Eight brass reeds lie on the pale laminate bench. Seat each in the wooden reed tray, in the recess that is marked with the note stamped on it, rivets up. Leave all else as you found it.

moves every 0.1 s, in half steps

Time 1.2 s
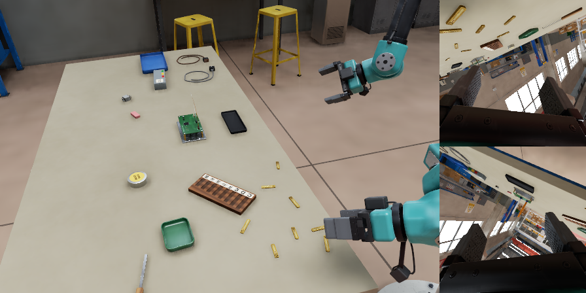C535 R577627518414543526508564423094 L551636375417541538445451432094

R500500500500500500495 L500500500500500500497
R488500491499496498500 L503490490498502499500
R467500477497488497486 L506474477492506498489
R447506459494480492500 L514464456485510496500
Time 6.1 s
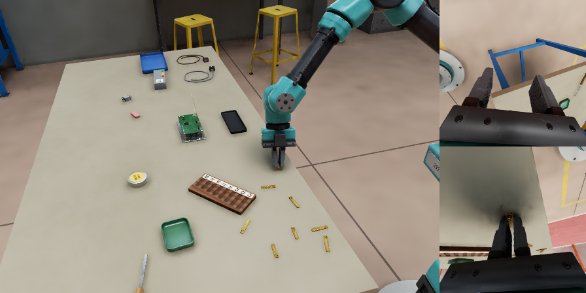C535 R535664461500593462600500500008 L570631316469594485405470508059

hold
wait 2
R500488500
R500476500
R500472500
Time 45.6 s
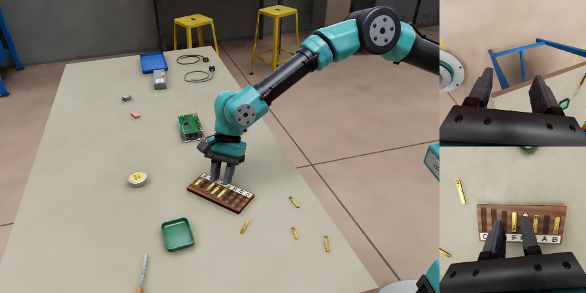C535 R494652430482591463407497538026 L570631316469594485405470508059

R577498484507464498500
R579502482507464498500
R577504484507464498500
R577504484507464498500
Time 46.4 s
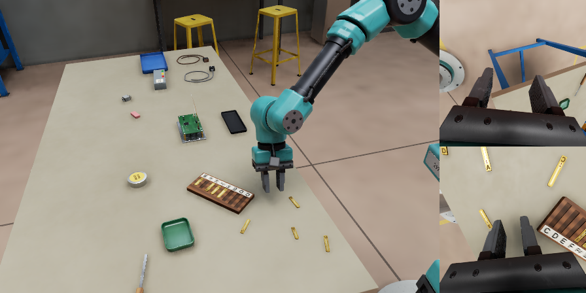C535 R528654423504595468401498483026 L570631316469594485405470508059

R575514485502464499500
R563518488502470499500
R551520489502476499500
R529518493502486499500
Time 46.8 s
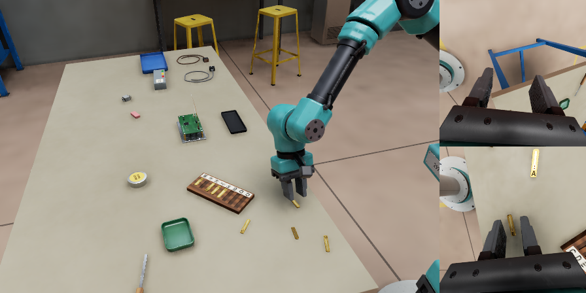C535 R541658420511595471407499463026 L570631316469594485405470508059

R513514497501492498500
hold
R502502501
hold
hold
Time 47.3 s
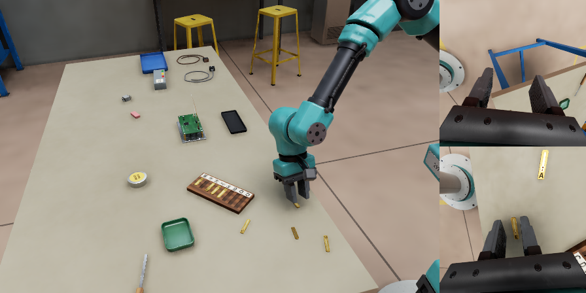C535 R542660420512595472408500461026 L570631316469594485405470508059

R498512501500500500496
R499522504
R499524504
R499516502
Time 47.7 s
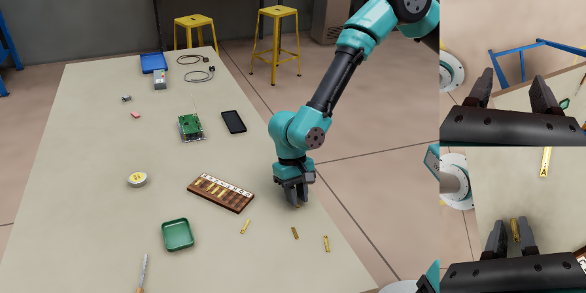C535 R542663421512595472408500461022 L570631316469594485405470508059

R499512502
R499508502
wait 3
R500500500
R500498500
hold
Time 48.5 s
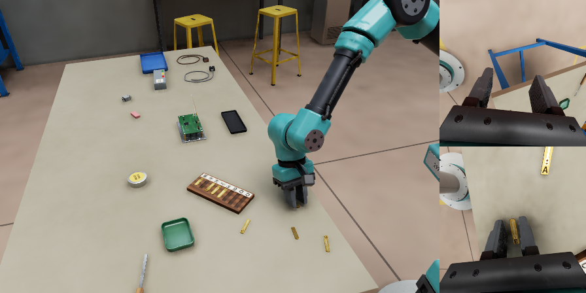C535 R542665421512595471408500461022 L570631316469594485405470508059

R500498500500500500478
hold
hold
hold
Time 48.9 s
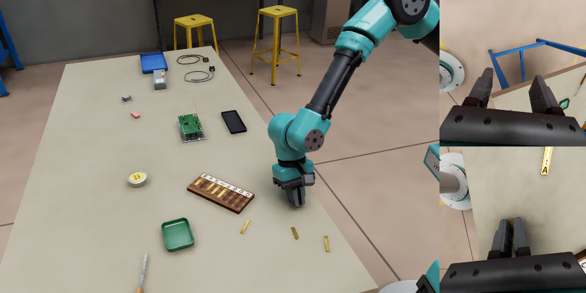C535 R542664421512595471408500461008 L570631316469594485405470508059

hold
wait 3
R500488500
R500478500
R500472500
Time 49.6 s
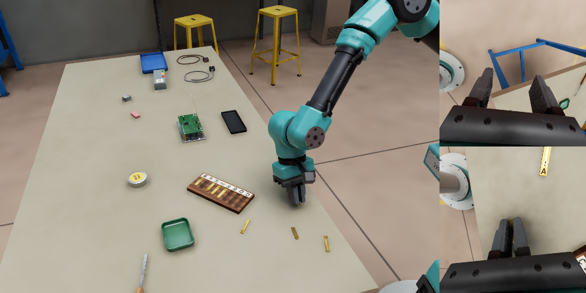C535 R542662421512595471408500461008 L570631316469594485405470508059

R498474499
R500484500
R500496500
hold
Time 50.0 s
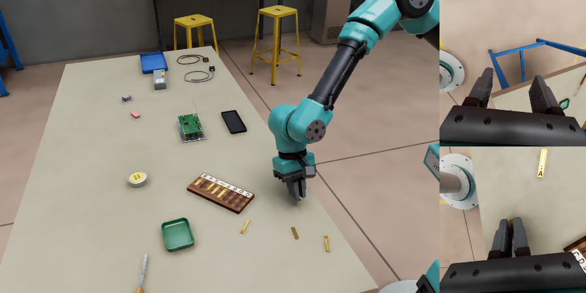C535 R542658421512595471408500461008 L570631316469594485405470508059

R500500500
R498498499500502500500
R487486501502508501500
R474476503502516501500
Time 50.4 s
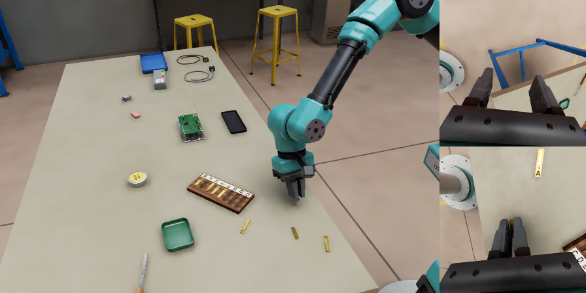C535 R541657421511595472407500463008 L570631316469594485405470508059

R457476505502526501500
R445482506502532501500
R440490507502536501500
R440494509504536501500
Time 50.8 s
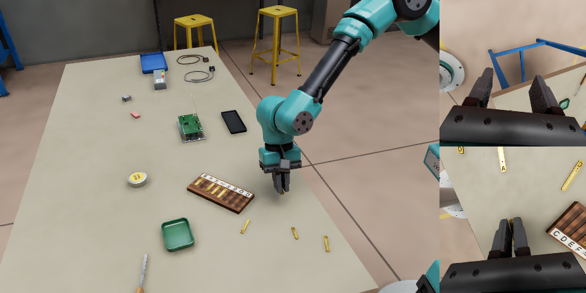C535 R530653422505596471401500485008 L570631316469594485405470508059

R440500507502536501500
R443500505501536502500
R440502507501538502500
R440504507499536502500
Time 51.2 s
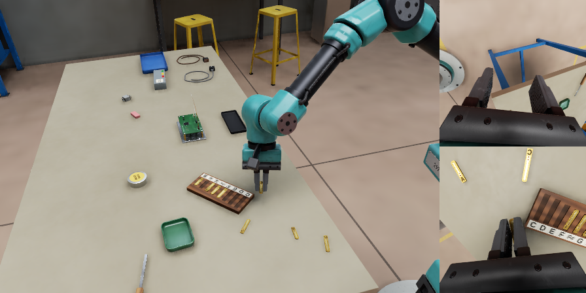C535 R517653424496596472401500513008 L570631316469594485405470508059

R440506509498536501500
R442508507498538501500
R442510507499538502500
R442516507499536502500
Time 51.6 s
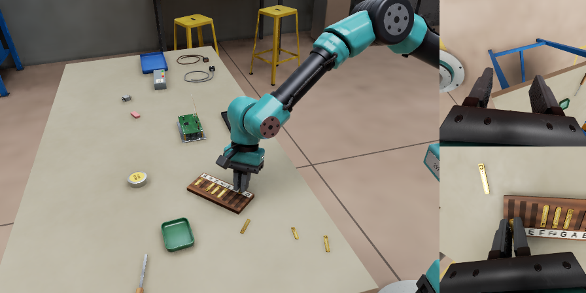C535 R504655426488596473409500540008 L570631316469594485405470508059

R453520506498530501500
R464522505498522501500
R477520502498514501500
R489516501
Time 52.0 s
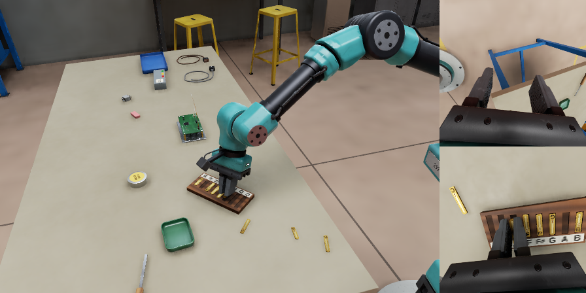C535 R495659427483595474417500556008 L570631316469594485405470508059

R498508499500502500500
R500502500
hold
hold
R500502500
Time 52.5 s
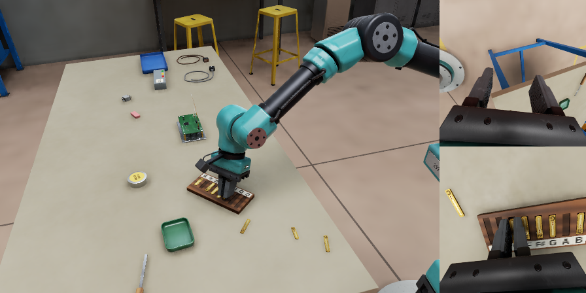C535 R495660427483595474418500557008 L570631316469594485405470508059

R501504498
R501504498
R500504500
R500504500
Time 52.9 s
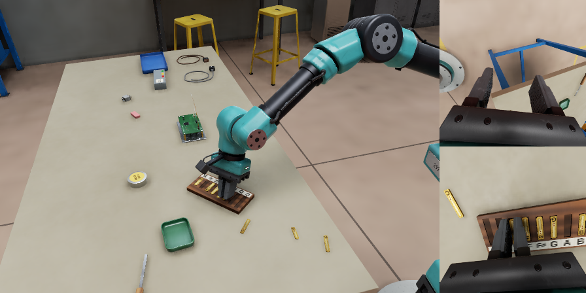C535 R495661426483595474418500557008 L570631316469594485405470508059

hold
hold
hold
R500500500500500500510
R500500500500500500504
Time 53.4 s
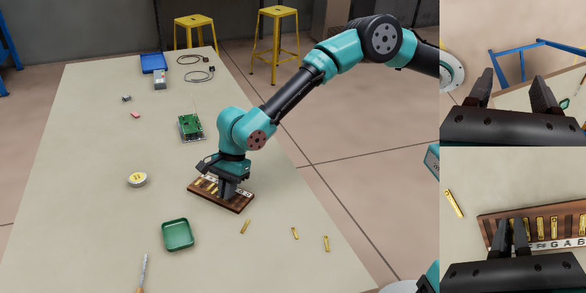C535 R495661426483595474418500557014 L570631316469594485405470508059

R500492500500500500517
R500480500
R500476500
R500480500
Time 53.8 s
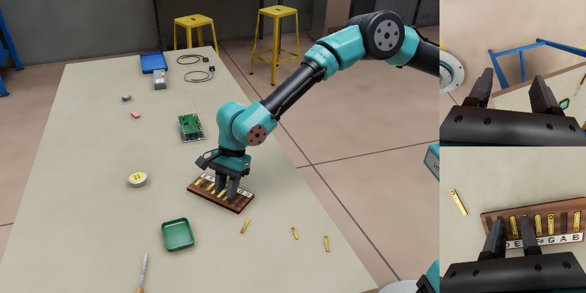C535 R495658426483595474418500557026 L570631316469594485405470508059

R500488500
hold
hold
hold
R518490486500496500500
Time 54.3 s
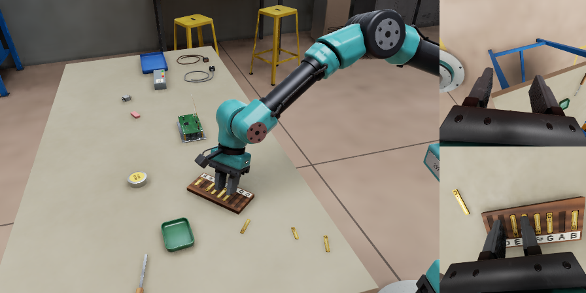C535 R495656426483595474418500557026 L570631316469594485405470508059

R537480471500490500500
R561478452500484500500
R578486440500480500500
R586492434498480499500
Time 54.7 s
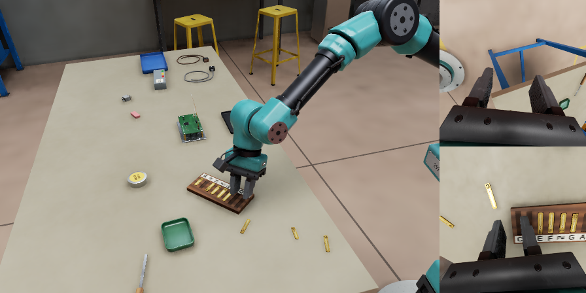C535 R507653417485595473412500547026 L570631316469594485405470508059

R587500432498480499500
R586502434500478500500
R586504434500478500500
R586506434500480500500
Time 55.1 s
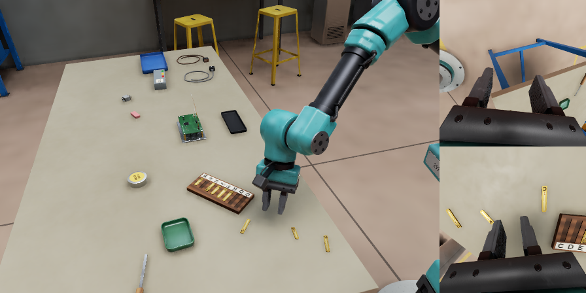C535 R526653402490595470405500533026 L570631316469594485405470508059

R587508432501480498500
R587512432501478498500
R584516436500480500500
R570520448500484500500
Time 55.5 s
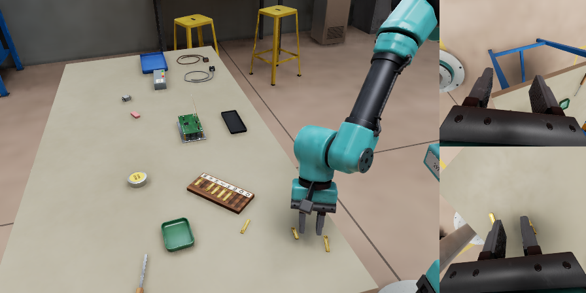C535 R545656387494595469402500518026 L570631316469594485405470508059

R552520460500488500500
R531518477500492500500
R515514490
hold
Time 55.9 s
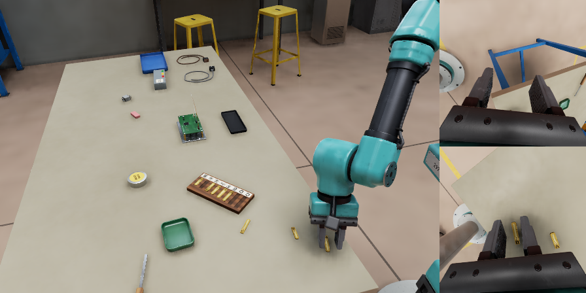C535 R553660382496595469401499511026 L570631316469594485405470508059

R501502498
hold
hold
R498512499501498498496
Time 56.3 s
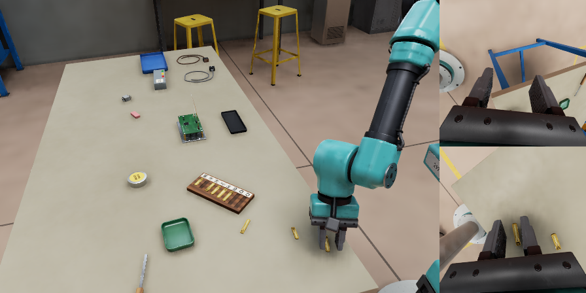C535 R553660381496595469401500511026 L570631316469594485405470508059

R498522499
R498522499500498500500
R498516499
R498512499
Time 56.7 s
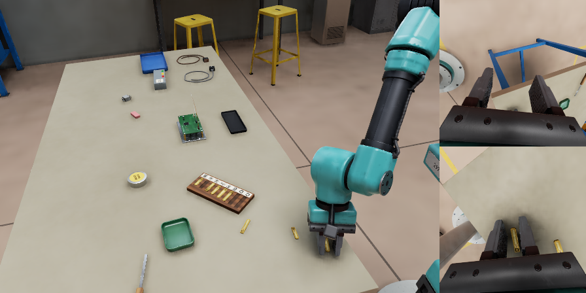C535 R553665381497595469400500510022 L570631316469594485405470508059

R500508500
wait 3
R500500500
hold
R500498500
R500498500500500500478
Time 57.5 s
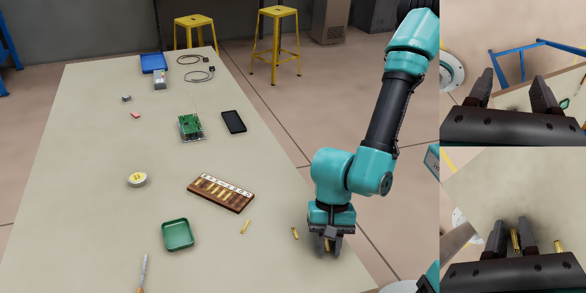C535 R553665381497595469400500510022 L570631316469594485405470508059

hold
hold
hold
hold
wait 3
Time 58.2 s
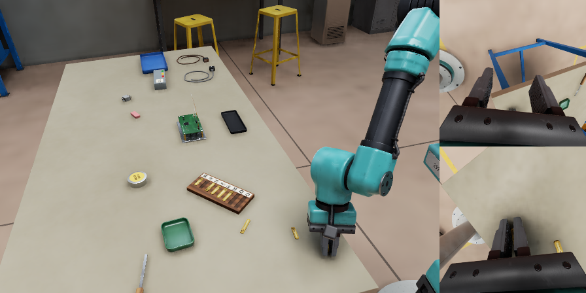C535 R553664381497595469400500510008 L570631316469594485405470508059

R500490500
R500478500
R500472500
R500474500
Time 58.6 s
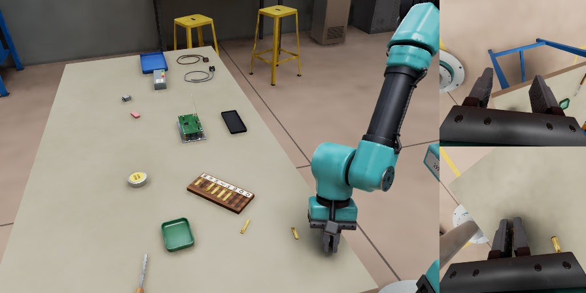C535 R553661381497595469400500510008 L570631316469594485405470508059

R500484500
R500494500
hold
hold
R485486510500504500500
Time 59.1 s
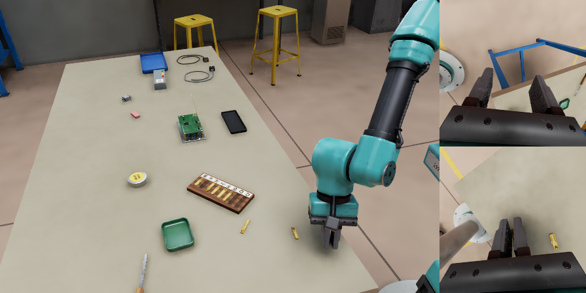C535 R553659381497595469400500510008 L570631316469594485405470508059

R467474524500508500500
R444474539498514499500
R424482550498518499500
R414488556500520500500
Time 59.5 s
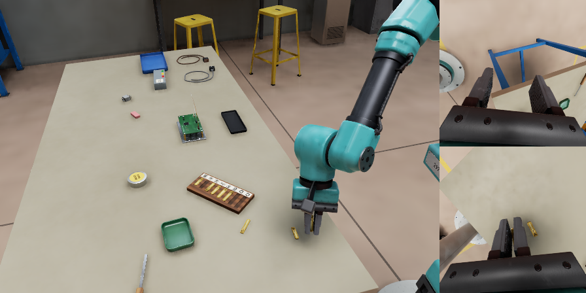C535 R541654389494595469402501520008 L570631316469594485405470508059

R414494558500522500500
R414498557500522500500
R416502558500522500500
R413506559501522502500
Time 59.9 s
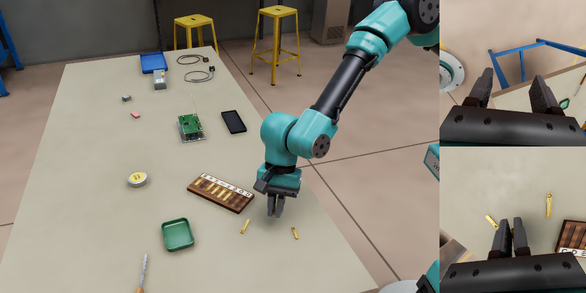C535 R522653402490595470407501535008 L570631316469594485405470508059

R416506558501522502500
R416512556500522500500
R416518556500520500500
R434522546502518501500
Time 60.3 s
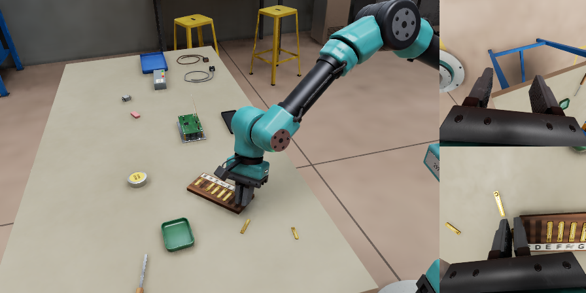C535 R504655415485595473413501550008 L570631316469594485405470508059

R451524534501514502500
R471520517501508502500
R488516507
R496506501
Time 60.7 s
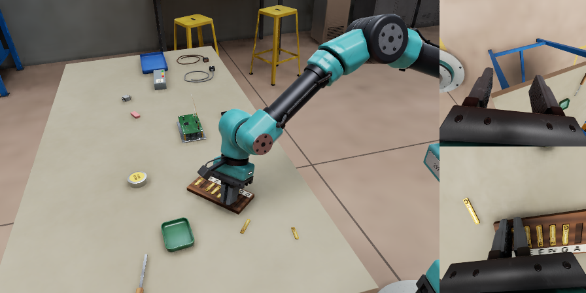C535 R497660419483595475417500556008 L570631316469594485405470508059

hold
hold
hold
R502500501490500506500
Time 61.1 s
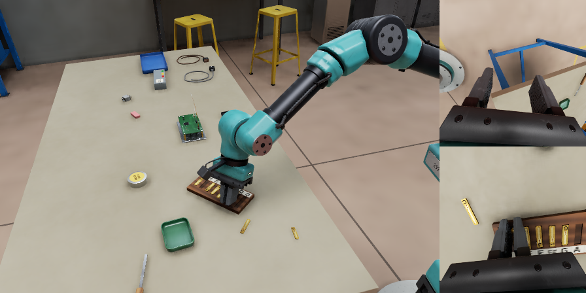C535 R497660419482595474417500556008 L570631316469594485405470508059

R502502501483500510500
R501502502488502507500
R500504500
R500504500
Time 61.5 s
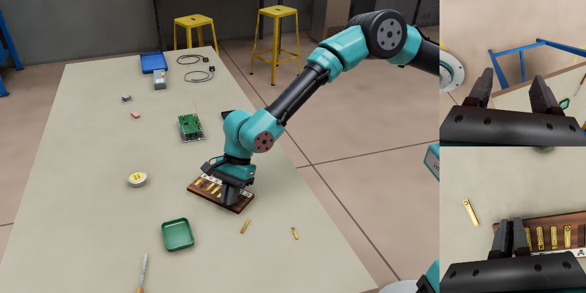C535 R497661420478592467417500556008 L570631316469594485405470508059

hold
hold
R500500500500500500510
R500500500500500500504
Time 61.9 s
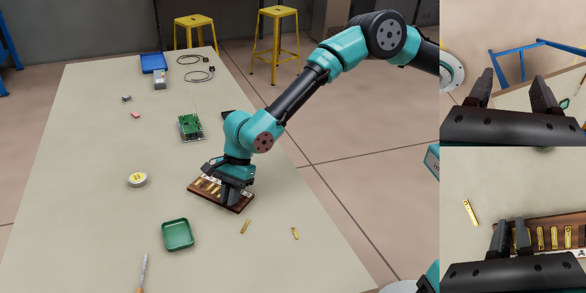C535 R497661420478592467417500556017 L570631316469594485405470508059

R500498500500500500513
R500486500
R500476500
R500476500
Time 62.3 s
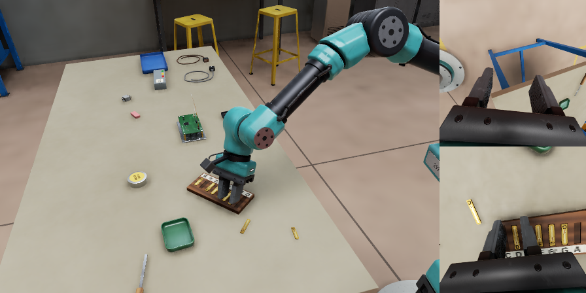C535 R497657420478592467417500556026 L570631316469594485405470508059

R500484500
R500492500
hold
hold
hold
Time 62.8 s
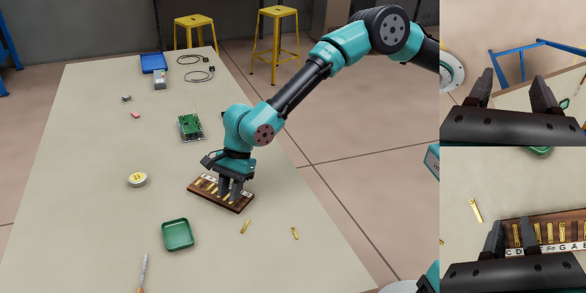C535 R497656420478592467417500556026 L570631316469594485405470508059

R508492479502494501500
R514486456505490497500
R521494429507486496500
R527510416508482494500
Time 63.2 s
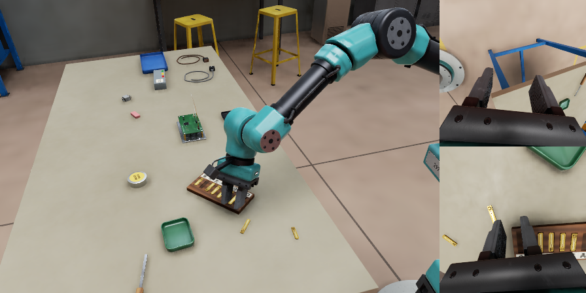C535 R500655408482593469413500549026 L570631316469594485405470508059

R526520420507482496500
R518524443507486498500
R511522468
R506514485502498499500
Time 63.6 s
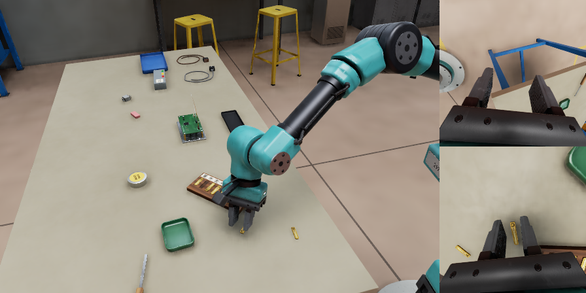C535 R504659398487595472409500542026 L570631316469594485405470508059

R501508496
hold
R499500502
hold
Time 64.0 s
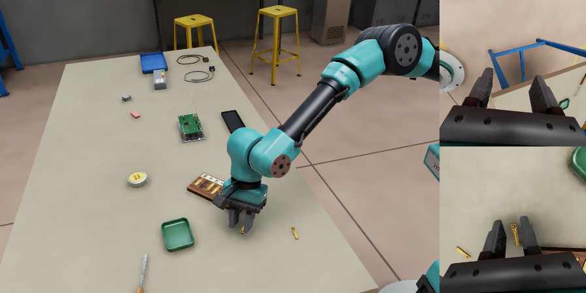C535 R504660397487595472409500542026 L570631316469594485405470508059

hold
hold
R500510500500500500496
R500520500
R502524501
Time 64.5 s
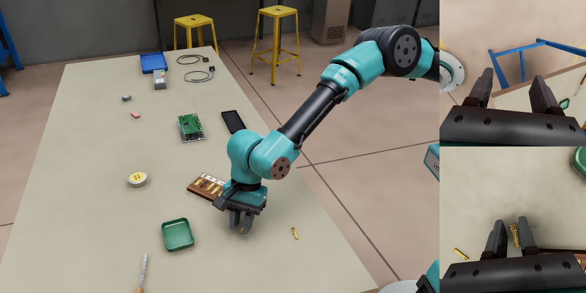C535 R504662397487595472409500542022 L570631316469594485405470508059

R502518501
R500514500
R500508500
hold
